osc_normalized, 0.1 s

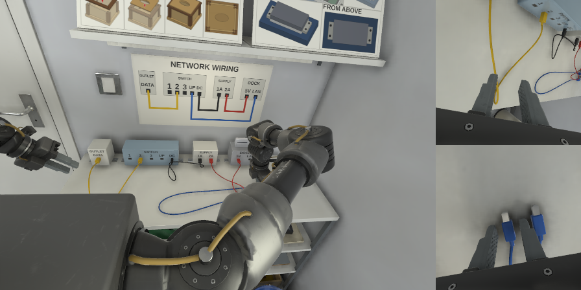R 553 -562 19, 5 -25 -97, -98 -21 0, 31. L 506 142 158, 28 -55 -79, 0 -82 58, 31. Base. Camera -46 -238 654, 81 -15 -57, -11 -99 11

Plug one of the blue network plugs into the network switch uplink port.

[-0.001, 0.003, 0.003, 0.000, 0.000, 0.000, 0.43, -0.002, 0.003, 0.000, 0.000, 0.000, 0.000, 0.44, 0.000, 0.000, 0.000]
